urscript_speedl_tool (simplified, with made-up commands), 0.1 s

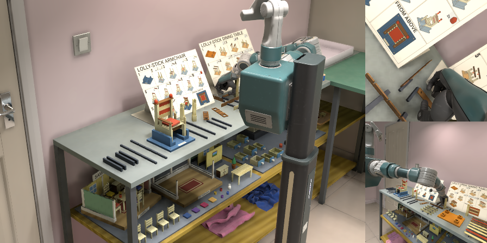R 225 1023 2446, 10 98 15, -87 1 49, 12, tips 17 28 106, 17 67 108, 6 43 74, -10 40 66, -22 39 60. Base. Camera 1037, 0 43 90, 100 -1 0

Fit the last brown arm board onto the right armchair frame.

speedl(in_tool([0.002, 0.003, 0.020, 0.00, 0.00, 0.00]), a=5)
rq_move(221)
set_thumb([0.000, 0.000, 0.000])
set_index([0.000, 0.000, 0.000])
set_middle([0.000, 0.000, 0.000])
set_ring([0.000, 0.000, 0.000])
set_little([0.000, 0.000, 0.000])
set_base([0.000, 0.000, 0.00])
